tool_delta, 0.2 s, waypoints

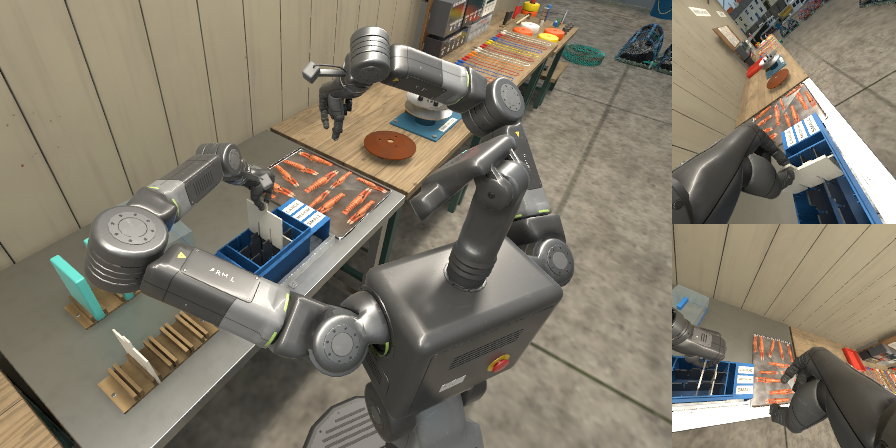R 22 444 785, 1 100 0, -41 0 91, 19, tips 15 23 124, 15 71 125, 7 44 75, -10 40 66, -21 39 59. L -133 659 768, 3 100 4, -48 5 -87, 0, tips 15 -37 124, 17 -51 125, 6 -45 63, -10 -43 56, -22 -42 51. Base. Camera 1753, 5 68 73, 100 -7 0

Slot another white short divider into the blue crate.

R500500500t500500500i500500500m500500500r500500500l500500500 L499500506500500500500t502487495i502512495m500500500r500500500l500500500 B500500500
